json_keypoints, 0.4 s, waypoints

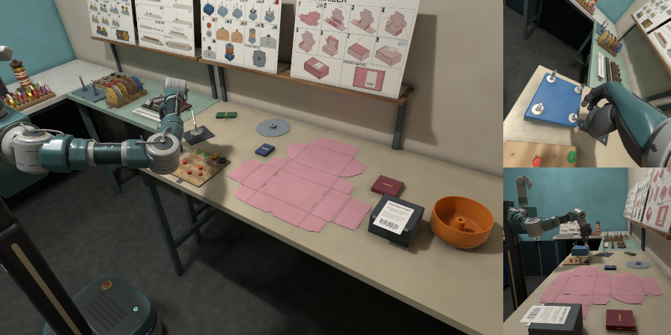R 565 -98 129, 0 0 -100, 26 96 0, 25, tips 14 27 124, 24 67 125, 6 67 125, -10 41 60, -22 40 55. Base. Camera -199 -1174 834, 60 53 -60, 60 -79 -9
{"arm": {"points": [564.8, -98.3, 248.7, 559.3, -120.0, 128.7, 571.1, -76.4, 128.7], "thumb": [14.3, 26.6, 124.5], "index": [24.0, 66.6, 125.2], "middle": [5.8, 66.9, 124.8], "ring": [-9.9, 41.2, 60.4], "little": [-22.0, 40.5, 54.5]}, "base": [0.0, 0.0, 0.000]}

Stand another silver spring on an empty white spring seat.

{"arm": {"points": [559.1, -204.9, 252.5, 553.5, -227.0, 132.4, 567.1, -183.1, 132.5], "thumb": [15.3, 25.9, 124.5], "index": [23.9, 67.0, 125.2], "middle": [5.8, 67.2, 124.8], "ring": [-9.9, 39.8, 66.4], "little": [-20.9, 39.0, 59.7]}, "base": [0.0, -0.1, 0.000]}
